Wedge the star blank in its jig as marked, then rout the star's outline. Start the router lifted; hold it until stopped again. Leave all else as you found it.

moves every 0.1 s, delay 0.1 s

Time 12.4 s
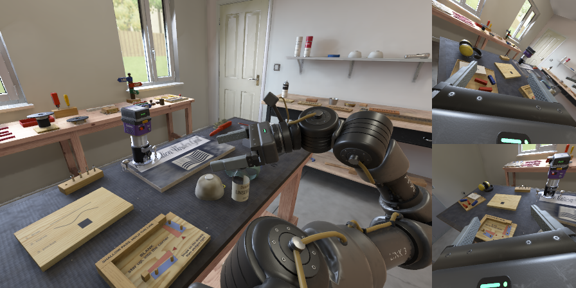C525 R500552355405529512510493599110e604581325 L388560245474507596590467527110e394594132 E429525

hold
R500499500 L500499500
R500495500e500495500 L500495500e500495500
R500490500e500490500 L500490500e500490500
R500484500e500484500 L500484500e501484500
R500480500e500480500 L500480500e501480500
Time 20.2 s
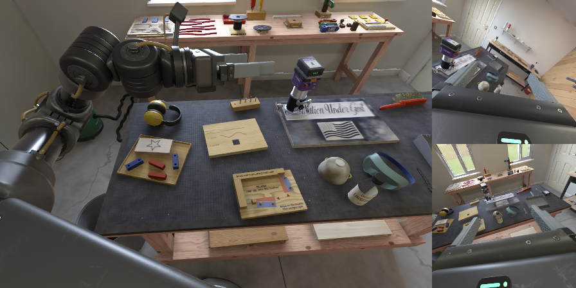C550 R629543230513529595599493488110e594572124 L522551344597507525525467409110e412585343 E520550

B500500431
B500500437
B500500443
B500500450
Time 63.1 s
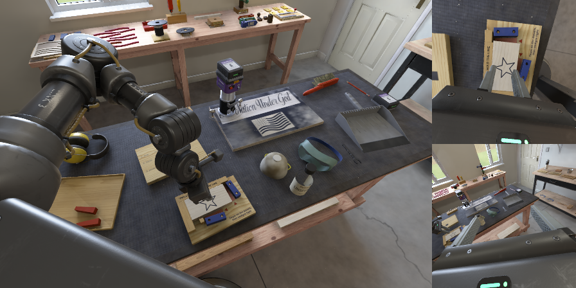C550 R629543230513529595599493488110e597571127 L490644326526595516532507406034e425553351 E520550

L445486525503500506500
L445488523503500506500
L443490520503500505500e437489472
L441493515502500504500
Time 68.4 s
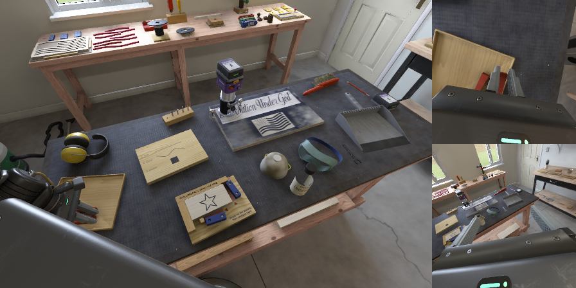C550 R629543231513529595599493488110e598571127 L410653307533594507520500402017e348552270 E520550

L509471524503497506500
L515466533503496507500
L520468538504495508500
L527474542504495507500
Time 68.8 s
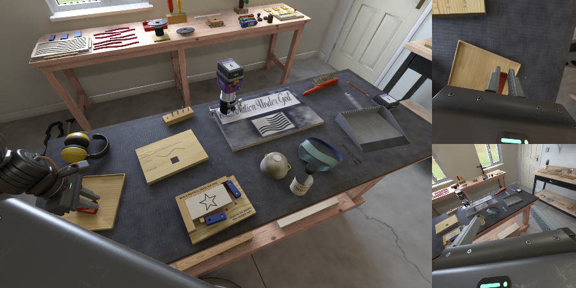C550 R629543231513529595599493488110e598571127 L414642318525596512525506403017e350552281 E520550

L532479543505495507500
L537485542505495506500
L540490539505495506500e541503575
L546494533504495504500e546500572
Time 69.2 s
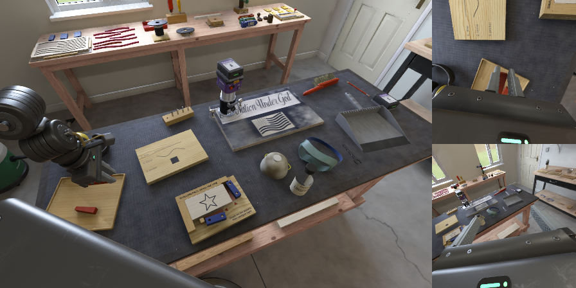C550 R629543230513529595599493488110e598571127 L427634334516597520530514406017e362554308 E520550

L550496525503495502500e552494566
L554499514501496499500e555486559
L556501507501497498500e559481552
L557503499500498496500e558486544
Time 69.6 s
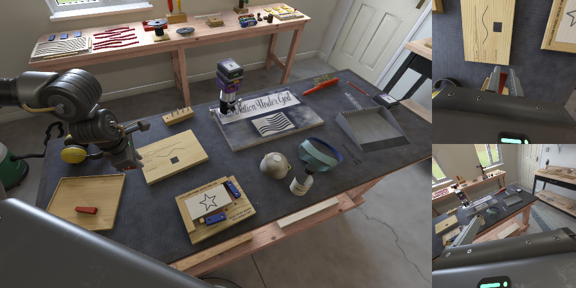C550 R629543230513529595599493488110e598571127 L447633343513596523535518408017e383550332 E520550

L558505493499499495500e557496537
L557507487498499493500e552504529
L556507484498500493500e552508525
L555508482497500493500e551510522
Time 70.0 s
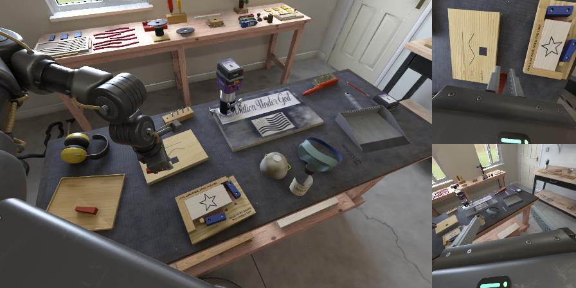C550 R629543230513529595599493488110e597572127 L469635340519596523538514409017e405550345 E520550

L556508481497500492500e551510517
L555509481498500492500e550514513
L554511479498500492500e550518509
L552515477498500493500e550522507
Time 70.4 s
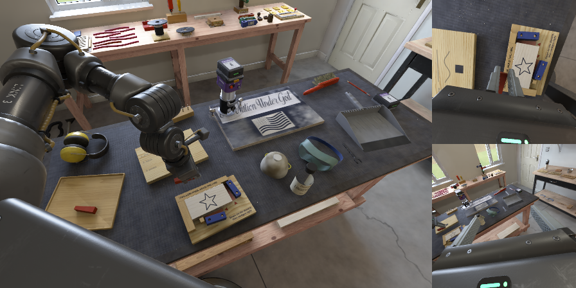C550 R629542231513529595599493488110e598571127 L491638333528594520539507408017e426554351 E520550

L548520475498500493500
L542523474498500494500
L534524476499499494500
L523519481
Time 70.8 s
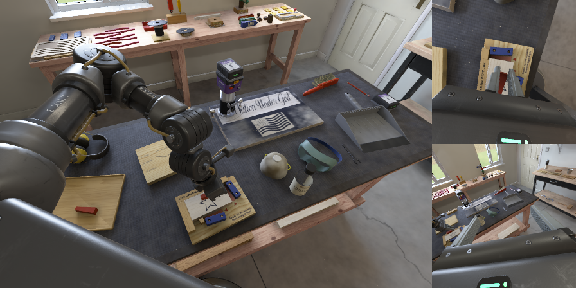C550 R629543230513529595599493488110e597572127 L510647323536592517540502408017e443567352 E520550

L513513488500500497500
L505506494
hold
hold
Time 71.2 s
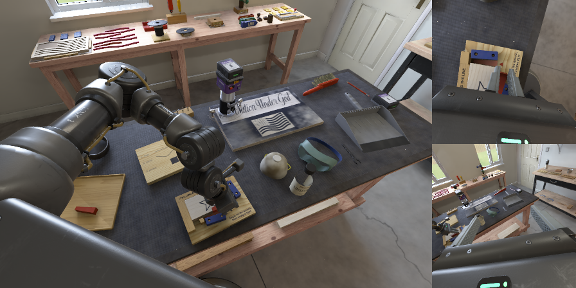C550 R629543231513529595599493488110e597572127 L515652319539590517540500409017e446572351 E520550

hold
hold
L500504499
L499509499
L498513499
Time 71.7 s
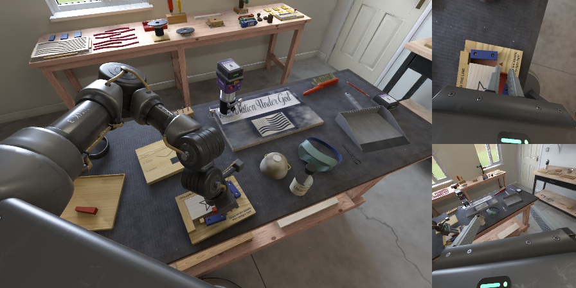C550 R629543231513529595599494488110e597572127 L515653319539590517540500408017e445573350 E520550

L496514499
L494512498
L492508496
L491503496
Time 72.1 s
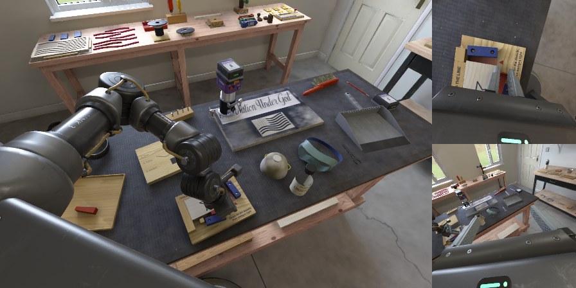C550 R629543230513529595599493488110e597572127 L513658318539591517540500408017e442578349 E520550

L491501496
L492500496
L493500497
hold
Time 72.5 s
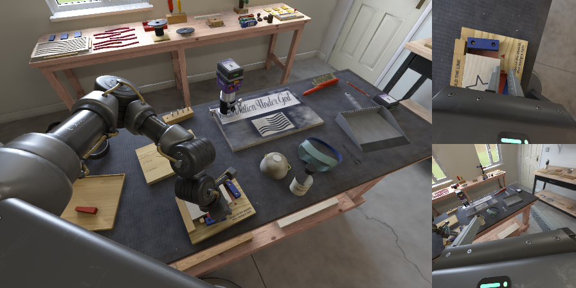C550 R629543231513529595599493488110e597572127 L510658317539590517540500408017e440579349 E520550

hold
hold
L500500500500500500511
hold
hold
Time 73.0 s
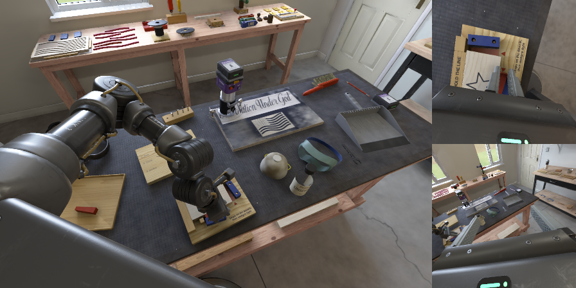C550 R629543231513529595599493488110e597572127 L509658316539590517540500408021e439579349 E520550

hold
hold
L500497500
L500493500
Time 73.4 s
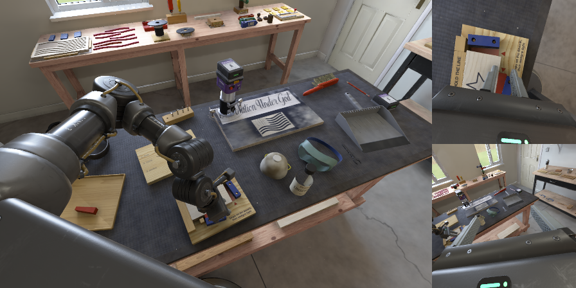C550 R629543231513529595599493488110e597572127 L509658316539590517540500409028e439579349 E520550

L500487500
L500483500e511478506
L500484501e510479505
L500488500e507485504
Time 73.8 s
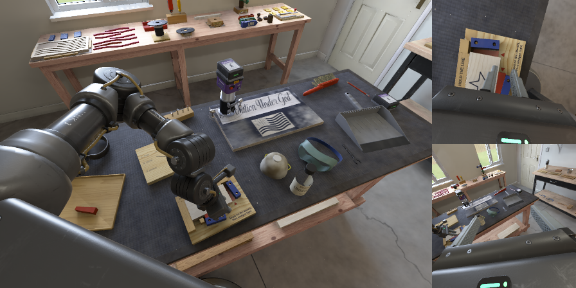C550 R629543231513529595599493488110e597571127 L509652317539590517540500408028e443572351 E520550

L500494500
hold
hold
L499496506500500501506
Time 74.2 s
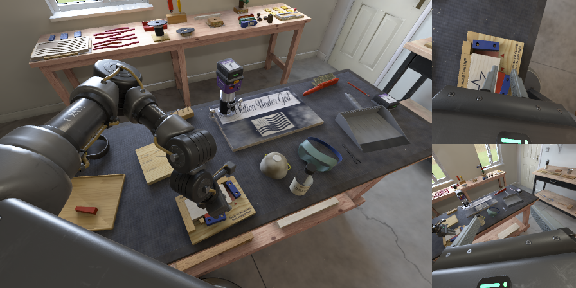C550 R629543231513529595599493488110e598571127 L509650317539590517540500408028e443570351 E520550

L498492513500500502500
L493485525500501505500
L485480533501502507500
L473477539502503508500
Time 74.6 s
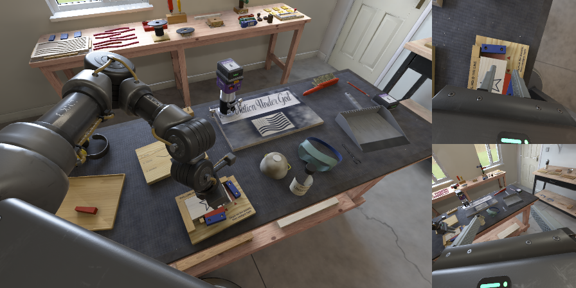C550 R629543231513529595599494488110e597571127 L506645325534592517539503408034e438562352 E520550

L462479538502503509500
L451484534503504510500
L447488528503504510500e456478492
L443491524504504510500
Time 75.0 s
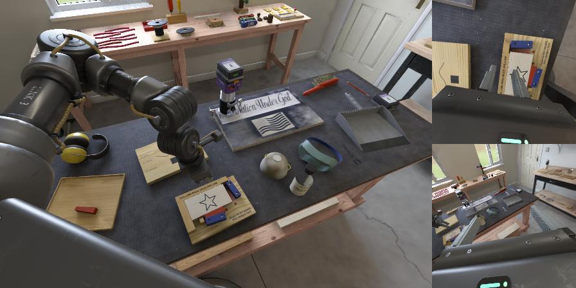C550 R629543230513529595599493488110e598572127 L489639338523595519533511406034e421552350 E520550

L442492522504504510500
L441494519503505511500
L440495516502505511500e459485483
L439498511501506511500e460484481
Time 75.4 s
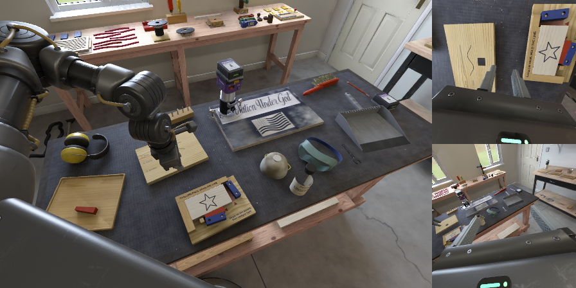C550 R629543230513529595599493488110e598571127 L466636346511597522525519405034e403547344 E520550

L439501506500506511500e460489479
L438505498499507511500e461498477
L439508491497507511500
L442512483495507511500
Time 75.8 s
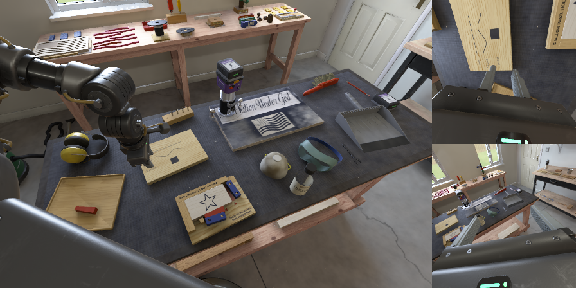C550 R629543231513529595599493488110e598571127 L442637346499598520513520403034e387545335 E520550

L444515477493507512500
L447517472493507512500
L449518469493507511500
L452519465493506511500
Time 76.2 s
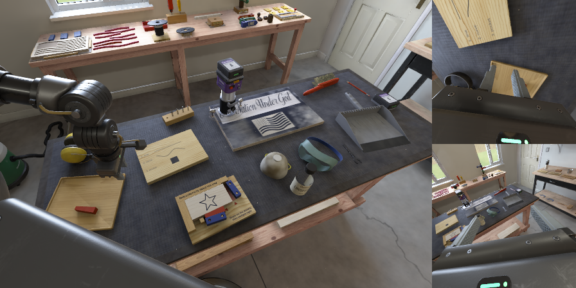C550 R629543231513529595599493488110e598571127 L420643335485598512501512401034e376550326 E520550

L454519462493506512500e489509490
L459518462493505512500e496509495
L465516464494505512500
L476512471496503509500
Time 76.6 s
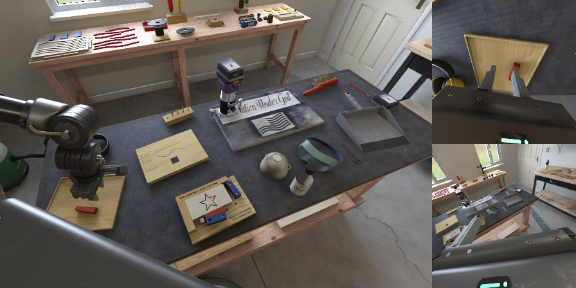C550 R629543231513529595599493488110e598572127 L404651321471596504493502400034e373554323 E520550

L485508481498502506500
L493503491
hold
L500500499
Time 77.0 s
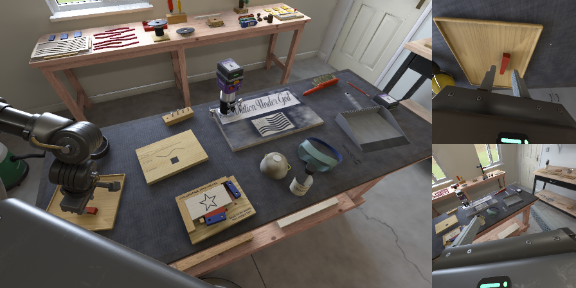C550 R629543230513529595599493488110e597572127 L400653316466594503491500400034e374557324 E520550

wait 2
L500504500
L500510500
L500516500
L500519500
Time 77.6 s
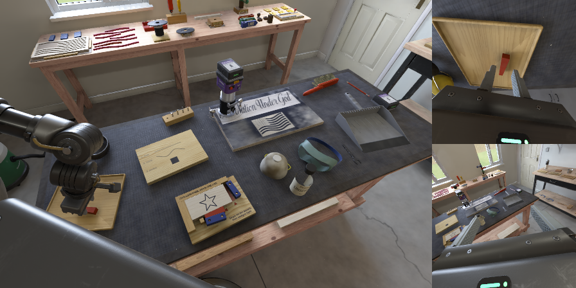C550 R629543231513529595599493488110e597572127 L400656316466594503491500400034e375559325 E520550

L501518500
L501513500
L500507500
hold
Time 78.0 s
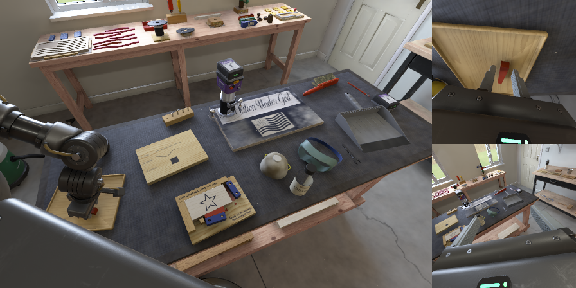C550 R629543230513529595599493488110e597572127 L400662315466594503491500400034e376562325 E520550

hold
hold
L500500500499500500466
hold
